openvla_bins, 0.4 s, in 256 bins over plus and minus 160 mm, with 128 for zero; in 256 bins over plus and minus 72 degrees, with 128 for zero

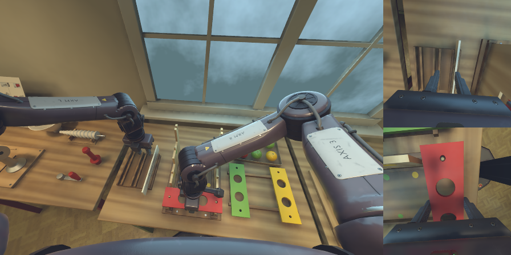R 5 291 603, 0 64 77, -10 76 -64, 73. L -218 115 692, 0 64 77, 99 10 -8, 36. Base. Head 0 50. Camera 726, 0 -64 -77

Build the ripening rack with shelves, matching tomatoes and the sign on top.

128 132 133 128 128 128 148 128 128 128 128 128 128 83 128 128 128 128 128
